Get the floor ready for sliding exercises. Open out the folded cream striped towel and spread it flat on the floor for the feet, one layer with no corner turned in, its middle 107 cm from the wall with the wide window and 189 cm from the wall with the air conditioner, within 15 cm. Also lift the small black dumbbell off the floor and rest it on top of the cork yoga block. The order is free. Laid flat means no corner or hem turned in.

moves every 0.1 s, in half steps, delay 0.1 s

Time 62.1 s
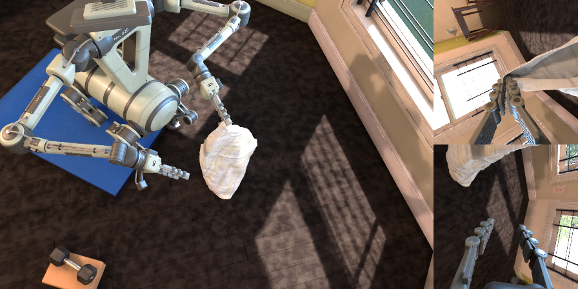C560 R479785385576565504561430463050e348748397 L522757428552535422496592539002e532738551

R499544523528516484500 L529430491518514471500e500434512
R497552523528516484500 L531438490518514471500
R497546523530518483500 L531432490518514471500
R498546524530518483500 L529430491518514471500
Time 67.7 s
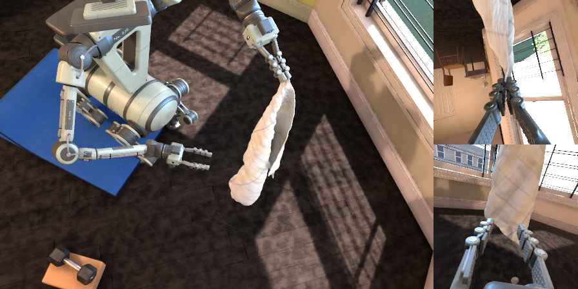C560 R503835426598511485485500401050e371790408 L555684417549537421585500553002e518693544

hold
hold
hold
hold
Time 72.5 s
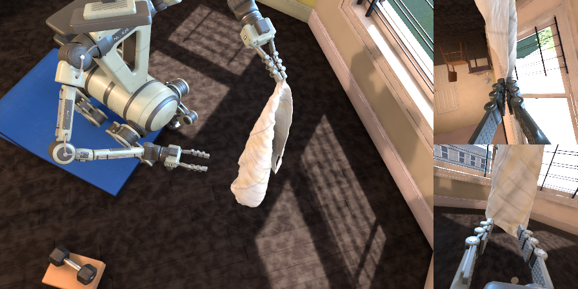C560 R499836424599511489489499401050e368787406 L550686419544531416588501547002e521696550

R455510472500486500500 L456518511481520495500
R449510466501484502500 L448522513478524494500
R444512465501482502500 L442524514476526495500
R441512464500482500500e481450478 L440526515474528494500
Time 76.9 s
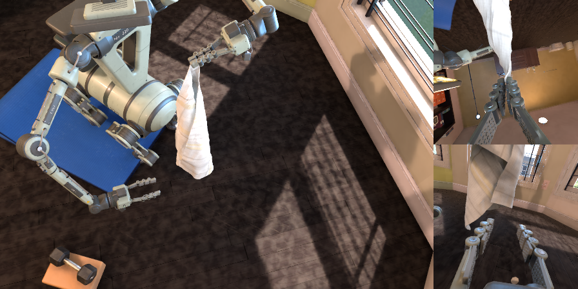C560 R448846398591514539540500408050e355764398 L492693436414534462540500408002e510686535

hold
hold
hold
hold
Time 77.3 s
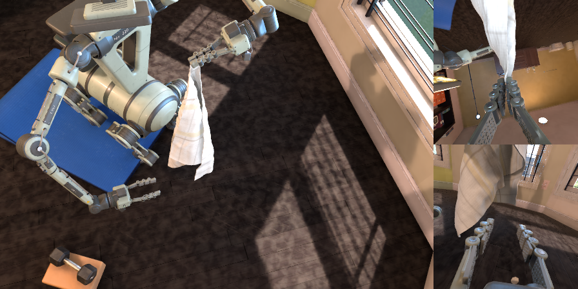C560 R448846398591514539540500408050e355764398 L492693436414534462540500408002e510686535

hold
hold
hold
hold
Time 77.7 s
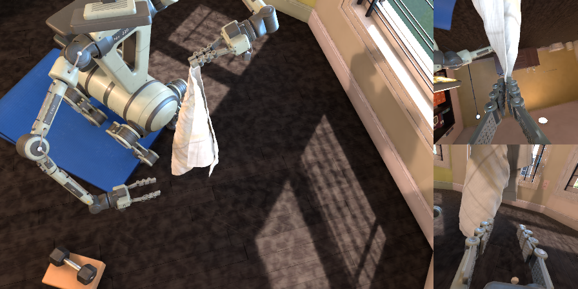C560 R448846398591514539540500408050e355764398 L492693436414534462540500408002e510686535

hold
hold
hold
hold
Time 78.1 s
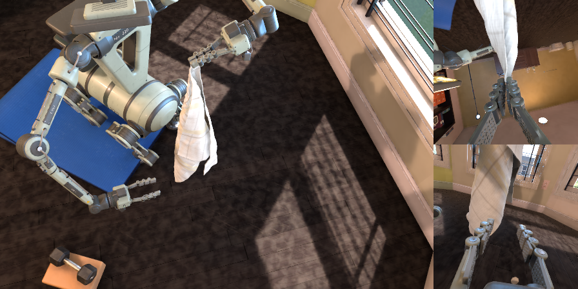C560 R448846398591514539540500408050e355764398 L492693436414534462540500408002e510686535

hold
hold
hold
hold
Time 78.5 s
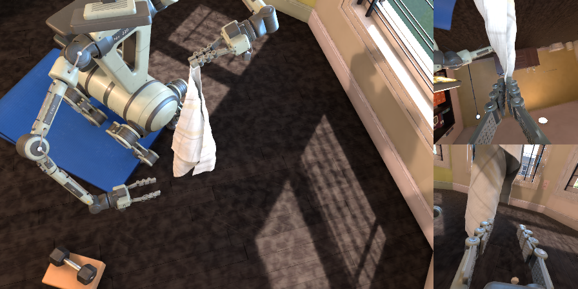C560 R448846398591514539540500408050e355764398 L492693436414534462540500408002e510686535

hold
hold
hold
hold
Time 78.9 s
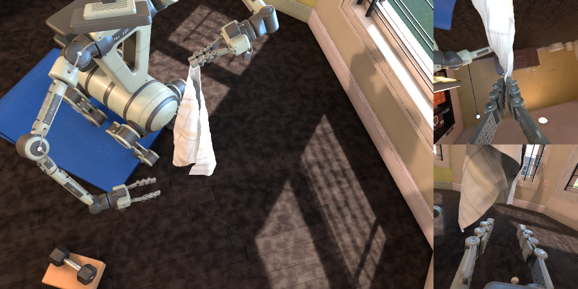C560 R448846398591514539540500408050e355764398 L492693436414534462540500408002e510686535

hold
hold
hold
hold
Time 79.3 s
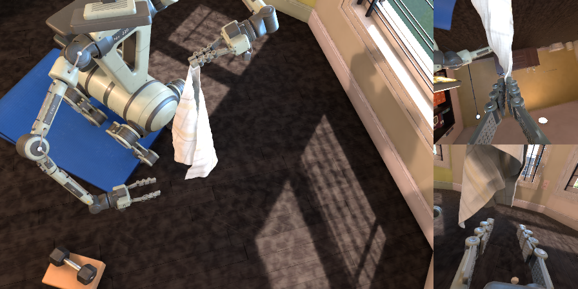C560 R448846398591514539540500408050e355764398 L492693436414534462540500408002e510686535

hold
hold
hold
hold
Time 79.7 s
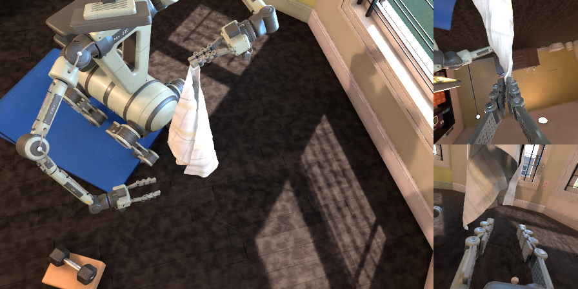C560 R448846398591514539540500408050e355764398 L492693436414534462540500408002e510686535

hold
hold
hold
hold
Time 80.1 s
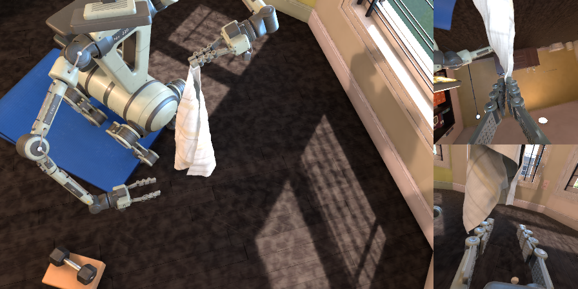C560 R448846398591514539540500408050e355764398 L492693436414534462540500408002e510686535

hold
hold
hold
hold
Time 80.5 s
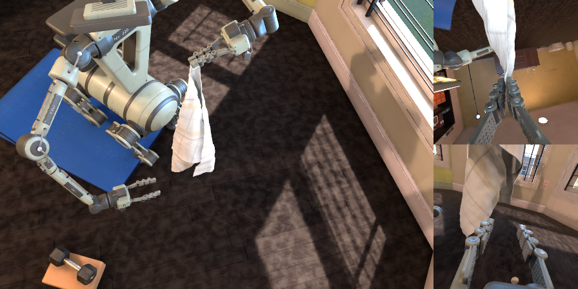C560 R448846398591514539540500408050e355764398 L492693436414534462540500408002e510686535

hold
hold
hold
hold
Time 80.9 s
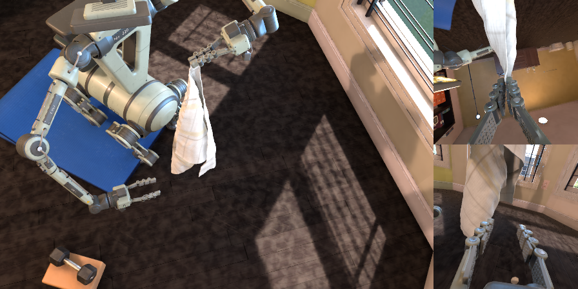C560 R448846398591514539540500408050e355764398 L492693436414534462540500408002e510686535

hold
hold
hold
hold
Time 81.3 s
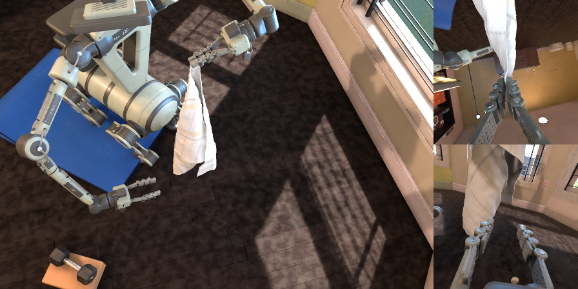C560 R448846398591514539540500408050e355764398 L492693436414534462540500408002e510686535

hold
hold
hold
hold
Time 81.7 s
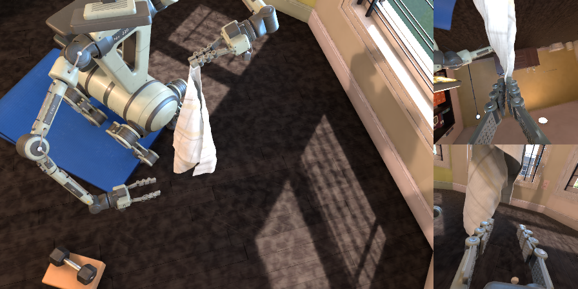C560 R448846398591514539540500408050e355764398 L492693436414534462540500408002e510686535

hold
hold
hold
hold
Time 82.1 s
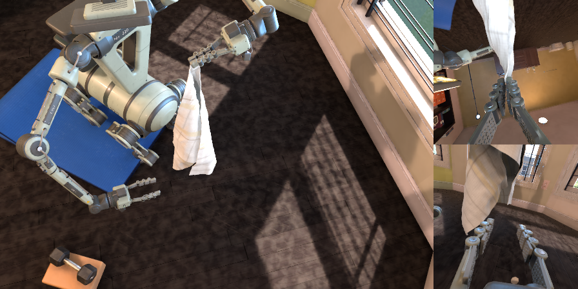C560 R448846398591514539540500408050e355764398 L492693436414534462540500408002e510686535

hold
hold
hold
hold
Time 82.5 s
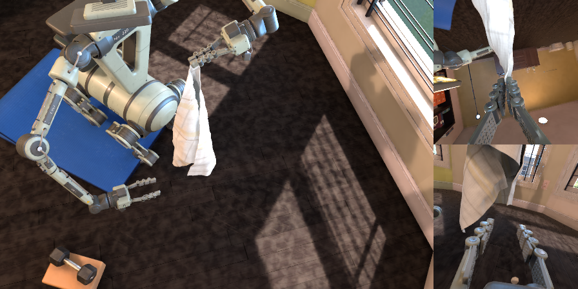C560 R448846398591514539540500408050e355764398 L492693436414534462540500408002e510686535

hold
hold
hold
hold
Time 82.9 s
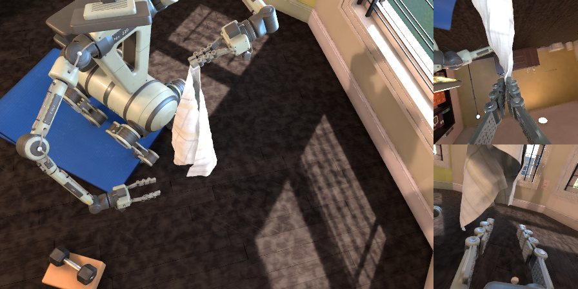C560 R448846398591514539540500408050e355764398 L492693436414534462540500408002e510686535

hold
hold
hold
hold
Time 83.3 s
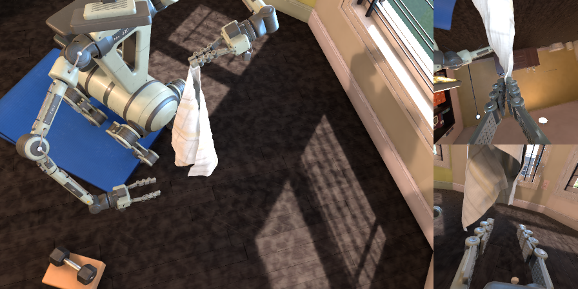C560 R448846398591514539540500408050e355764398 L492693436414534462540500408002e510686535

hold
hold
hold
hold
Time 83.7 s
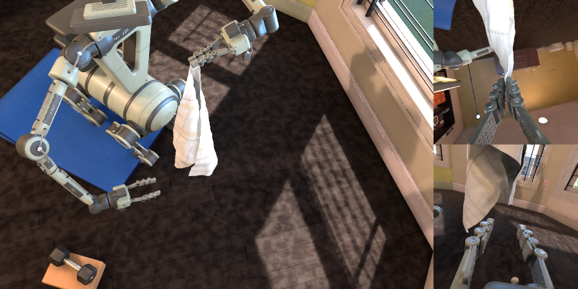C560 R448846398591514539540500408050e355764398 L492693436414534462540500408002e510686535

hold
hold
hold
hold
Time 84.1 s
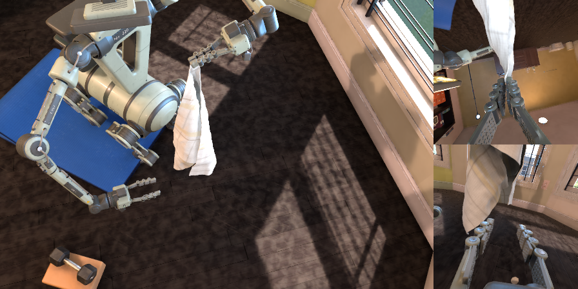C560 R448846398591514539540500408050e355764398 L492693436414534462540500408002e510686535

hold
hold
hold
hold
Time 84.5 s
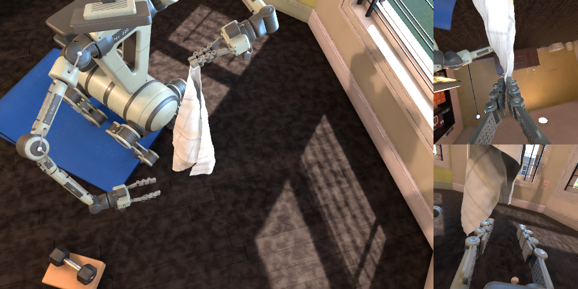C560 R448846398591514539540500408050e355764398 L492693436414534462540500408002e510686535

hold
hold
hold
hold
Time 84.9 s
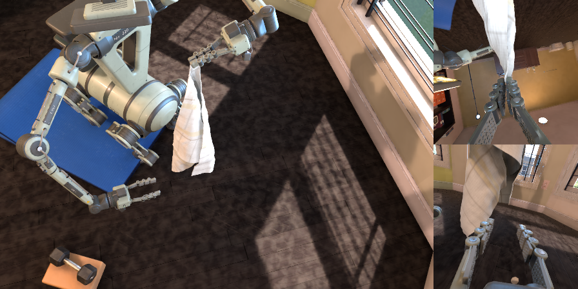C560 R448846398591514539540500408050e355764398 L492693436414534462540500408002e510686535

hold
hold
hold
hold
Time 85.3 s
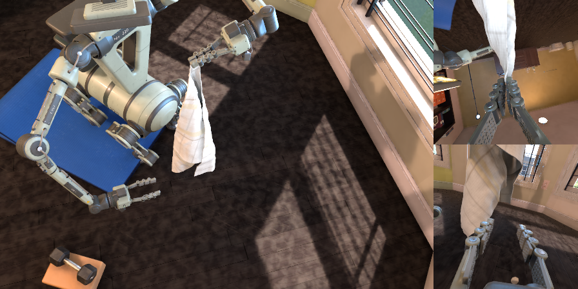C560 R448846398591514539540500408050e355764398 L492693436414534462540500408002e510686535

hold
hold
hold
hold
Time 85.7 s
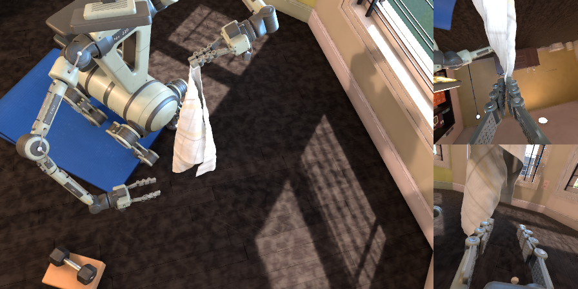C560 R448846398591514539540500408050e355764398 L492693436414534462540500408002e510686535

hold
hold
hold
hold
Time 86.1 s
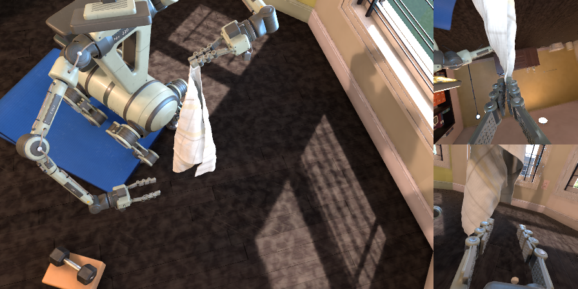C560 R448846398591514539540500408050e355764398 L492693436414534462540500408002e510686535

hold
hold
hold
hold
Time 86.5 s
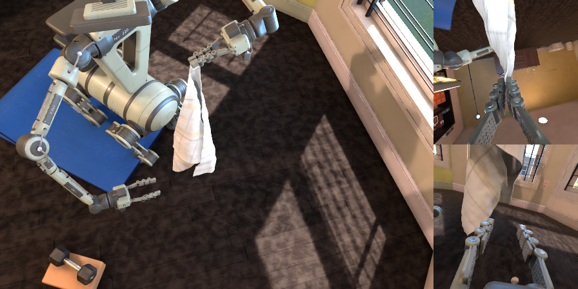C560 R448846398591514539540500408050e355764398 L492693436414534462540500408002e510686535

hold
hold
hold
hold
